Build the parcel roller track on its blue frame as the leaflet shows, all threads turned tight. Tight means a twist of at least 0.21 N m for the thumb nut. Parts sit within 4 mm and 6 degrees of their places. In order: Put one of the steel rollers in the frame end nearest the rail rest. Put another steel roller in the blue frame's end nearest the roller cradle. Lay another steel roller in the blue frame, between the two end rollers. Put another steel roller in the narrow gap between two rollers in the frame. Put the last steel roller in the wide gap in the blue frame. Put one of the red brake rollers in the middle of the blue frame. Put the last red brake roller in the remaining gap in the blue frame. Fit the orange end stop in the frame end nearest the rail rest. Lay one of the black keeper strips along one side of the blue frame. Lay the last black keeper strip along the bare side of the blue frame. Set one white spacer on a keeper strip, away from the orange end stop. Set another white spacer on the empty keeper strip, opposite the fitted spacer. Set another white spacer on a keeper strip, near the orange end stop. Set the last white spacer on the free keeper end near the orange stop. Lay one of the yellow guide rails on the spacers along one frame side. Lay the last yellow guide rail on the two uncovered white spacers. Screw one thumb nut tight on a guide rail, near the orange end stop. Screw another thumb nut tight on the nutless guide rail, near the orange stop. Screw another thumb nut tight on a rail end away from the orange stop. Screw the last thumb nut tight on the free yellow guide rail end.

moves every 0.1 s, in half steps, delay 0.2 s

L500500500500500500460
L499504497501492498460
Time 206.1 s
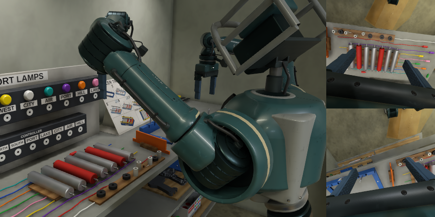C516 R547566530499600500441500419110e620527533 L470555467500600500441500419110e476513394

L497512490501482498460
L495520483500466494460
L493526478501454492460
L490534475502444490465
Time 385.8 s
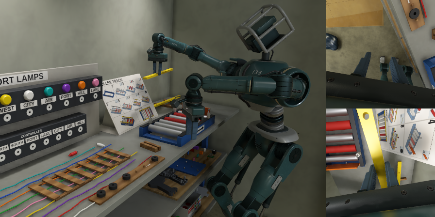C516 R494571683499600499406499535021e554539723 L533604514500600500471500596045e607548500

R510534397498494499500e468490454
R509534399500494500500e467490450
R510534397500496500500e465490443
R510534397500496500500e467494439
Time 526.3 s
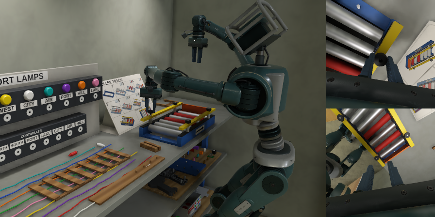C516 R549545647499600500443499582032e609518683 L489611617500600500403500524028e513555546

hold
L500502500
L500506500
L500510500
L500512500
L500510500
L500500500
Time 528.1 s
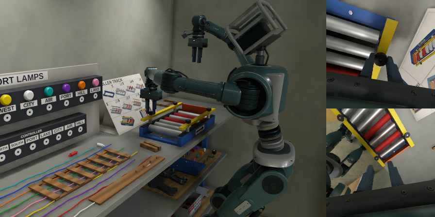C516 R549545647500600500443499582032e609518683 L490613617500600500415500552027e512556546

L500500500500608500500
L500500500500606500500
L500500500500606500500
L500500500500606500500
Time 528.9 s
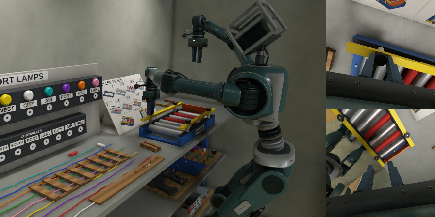C516 R549545647500600500443499582032e609518683 L490613617499600500552500586027e512558545

L500500500500606500500
L500500500500606500500
L500500500500606500500
L500500500500608500500
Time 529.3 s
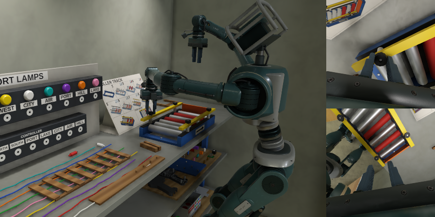C516 R549545647500600500443499582032e609518683 L490613617499600500597501523027e512558545

L500500500498606499500
L500500500498606499500
L500500500500606500500
L500500500500606500500
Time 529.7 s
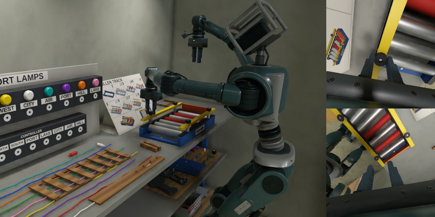C516 R549545647500600500443499582032e609518683 L490613617499600500585501448027e512559545

L500500500498606499500
L500500500498606499500
L500500500500608500500
L500500500498606499500
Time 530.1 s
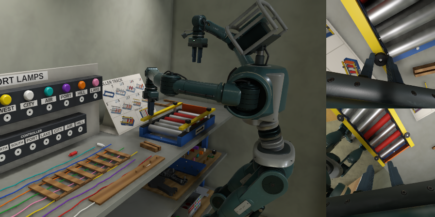C516 R549545647500600500443499582032e609518683 L489613617499600500524501403027e512559545

L500500500498606499500
L500500500498606499500
L500500500498600499500
L500500500498564499500
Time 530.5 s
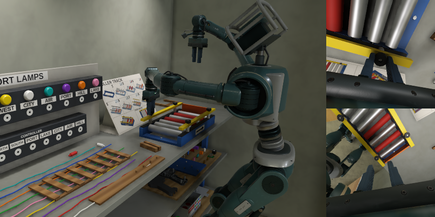C516 R549545647500600500443499582032e609518683 L490613617500600501448500415027e512559545

hold
hold
hold
L500500500500498500510
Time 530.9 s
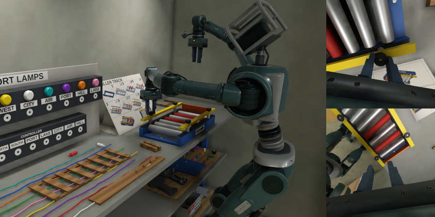C516 R549545647500600500443499582032e609518683 L490613617500600500415500448027e512559545

L500500500500490500509
L500500500500454500500
L500500500500416500500
L500500500500398500500
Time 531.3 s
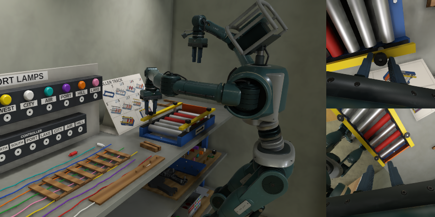C516 R549545647500600500443499582032e609518683 L489613617500600501416500446036e512559545

L500500500498396499500
L500500500498396499500
L500500500500394500500
L500500500499394502500
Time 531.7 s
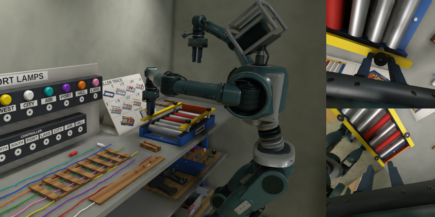C516 R549545647500600500443499582032e609518683 L489613617500600500469500405036e512559545

L501500498499394502500
L500500500500394500500
L498500499502394501500
L500500500500396500500
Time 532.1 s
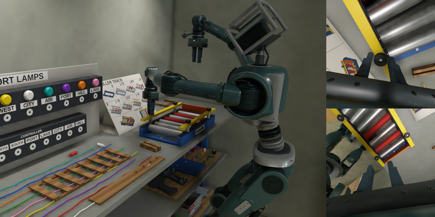C516 R549545647500600500443499582032e609518683 L490613617500600500545500411036e512559545

L500500500500396500500
L500500500500394500500
L500500500500394500500
L500500500500394500500
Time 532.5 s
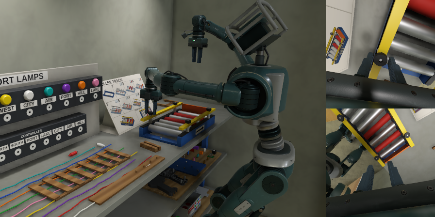C516 R549545647500600500443499582032e609518683 L490613617500600500595500468036e512559545

L500500500499396502500
L500500500499394502500
L500500500500394500500
L500500500500394500500
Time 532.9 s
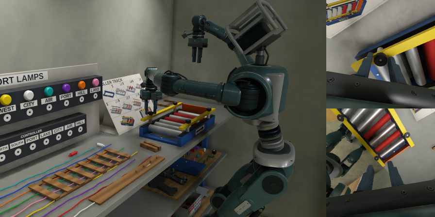C516 R549545647500600500443499582032e609518683 L489613617500600500590500544036e512558545

L500500500500396500500
L500500500500396500500
L500500500500394500500
L500500500500394500500
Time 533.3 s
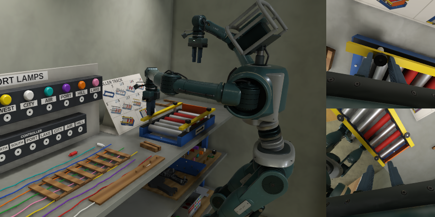C516 R549545647500600500443499582032e609518683 L490613617500600500533500594036e512558546

L500500500500394500500
L500500500500394500500
L500500500499394502500
L500500500499394502500
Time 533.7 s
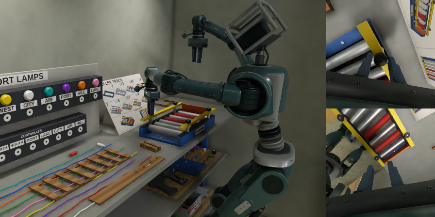C516 R549545647500600500443499582032e609518683 L490613617500600500457500590036e512558546

L500500500500402500479e501490496
L500500500500436500500
L500500500500482500500
L500500500500538500500
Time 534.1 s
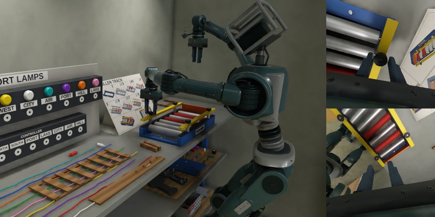C516 R549545647500600500443499582032e609518683 L490613617500600500406500535033e512557546

L500500500500582500500
L500500500500602500500
L500500500500606500500
L500500500500606500500
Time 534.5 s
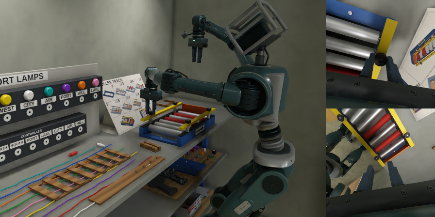C516 R549545647500600500443499582032e609518683 L490613617500600500415500553027e512557545

L500500500500608500500
L500500500500606500500
L500500500500606500500
L500500500500608500500
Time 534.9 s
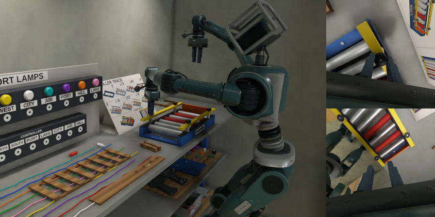C516 R549545647500600500443499582032e609518683 L490613617500600500477500597027e512557545

L500500500498608499500
L500500500498606499500
L500500500500606500500
L500500500500606500500
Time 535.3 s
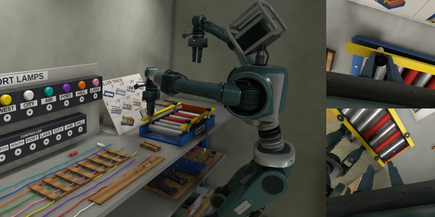C516 R549545647500600500443499582032e609518683 L490613617500600500553500585027e512558545

L500500500500606500500
L500500500500606500500
L500500500500608500500
L500500500500608500500
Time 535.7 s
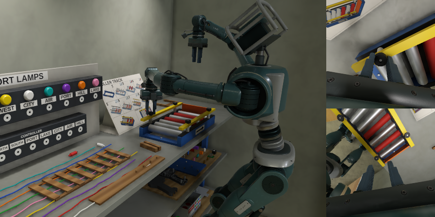C516 R549545647500600500443499582032e609518683 L490613617500600500597500523027e512558545

L500500500500606500500
L500500500500606500500
L500500500500606500500
L500500500500606500500
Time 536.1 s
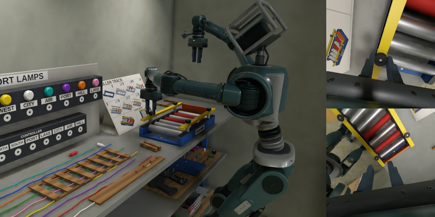C516 R549545647500600500443499582032e609518683 L490613617500600501585500447027e512559545

L500500500500608500500
L500500500500608500500
L500500500500608500500
L500500500500606500500
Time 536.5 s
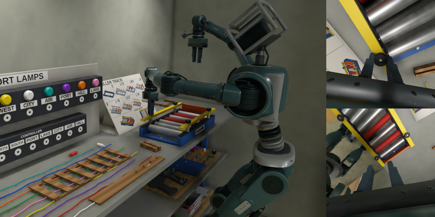C516 R549545647500600500443499582032e609518683 L490613617500600500522500402027e512559545

L500500500500606500500
L500500500500606500500
L500500500500600500500
L500500500500562500500
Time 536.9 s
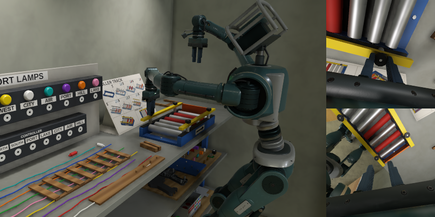C516 R549545647500600500443499582032e609518683 L490613617500600500446500416027e512560545

L500500500500524500500
hold
hold
L500500500500496500510
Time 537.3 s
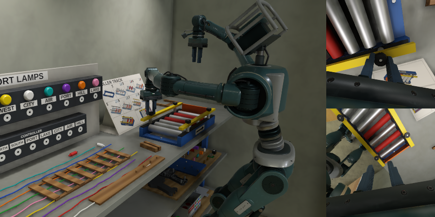C516 R549545647500600500443499582032e609518683 L490613617500600500413500450027e512560545

L500500500500488500509
L500500500500454500500
L500500500500416500500
L500500500500398500500
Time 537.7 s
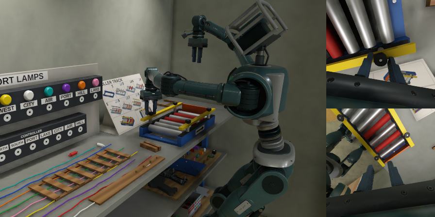C516 R549545647500600500443499582032e609518683 L490613617500600500415500447037e512560545

L500500500500394500500
L500500500500394500500
L500500500500394500500
L500500500500394500500
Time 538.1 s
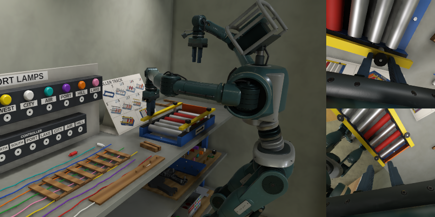C516 R549545647500600500443499582032e609518683 L490614617500600500468500405036e512560545

L500500500500394500500
L500500500500396500500
L500500500499396502500
L500500500499394502500
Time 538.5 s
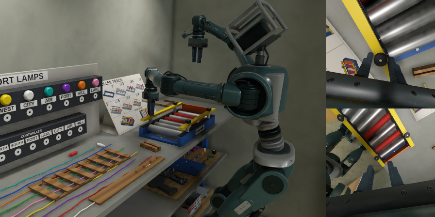C516 R549545647500600500443499582032e609518683 L490614617500600500544500410036e512559545

L500500500500394500500
L500500500500394500500
L500500500500394500500
L500500500500394500500
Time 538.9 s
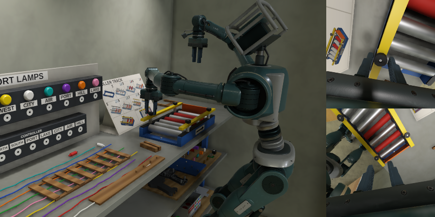C516 R549545647500600500443499582032e609518683 L490613617500600500594500467036e512559545

L499500497500394500500
L501500498500396500500
L500500500500396500500
L500500500499394502500
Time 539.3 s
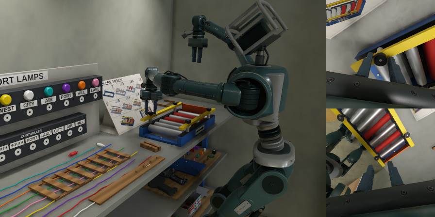C516 R549545647500600500443499582032e609518683 L490613617500600500590500543036e512559545

L500500500499394502500
L500500500500396500500
L500500500500394500500
L500500500500394500500
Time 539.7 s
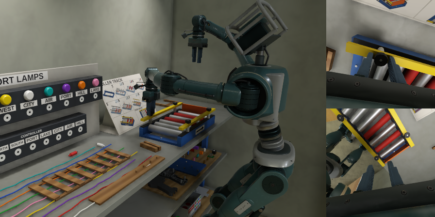C516 R549545647500600500443499582032e609518683 L490614617499600500534501594036e512558545

L500500500500396500500
L500500500500394500500
L500500500500394500500e501492498
L499500502500396500500
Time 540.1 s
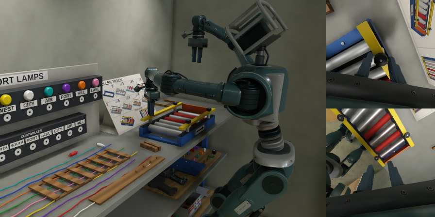C516 R549545647500600500443499582032e609518683 L490614617500600500458500591036e512558545

L500498500499402502479
L502500501500436500500
L500500500500480500500
L500500500500536500500
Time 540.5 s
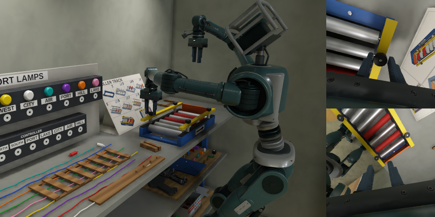C516 R549545647500600500443499582032e609518683 L490613617500600500407500537031e512557546

L501500498500582500500
L501500498500602500500
L501500498500606500500
L500500500500606500500
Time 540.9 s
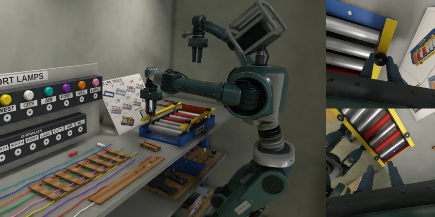C516 R549545647500600500443499582032e609518683 L490613617500600500416500553027e512557545

L500500500500606500500
L500500500500606500500
L500500500500606500500
L500500500500606500500
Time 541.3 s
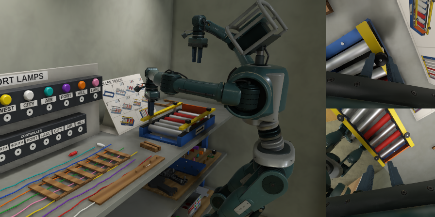C516 R549545647500600500443499582032e609518683 L490613617500600500478500598027e512558545

L500500500500608500500
L500502500500608500500
L500502500500606500500
L500502500500606500500
